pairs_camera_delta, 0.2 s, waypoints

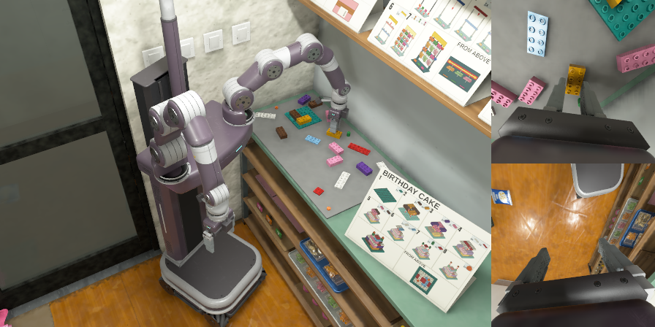R -85 248 1551, 1 71 70, 61 -56 56, 94. L 400 -161 2082, 2 71 70, 50 -62 61, 31. Base. Camera 2231, -2 -71 -70

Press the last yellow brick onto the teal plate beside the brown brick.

R: position x=+0 y=+0 z=+0 rotation rx=+0.0 ry=+0.0 rz=-0.1 | L: position x=+0 y=-1 z=+0 rotation rx=+0.2 ry=+0.1 rz=-0.2 | base forward=+0 left=+0 turn_left=+0.0
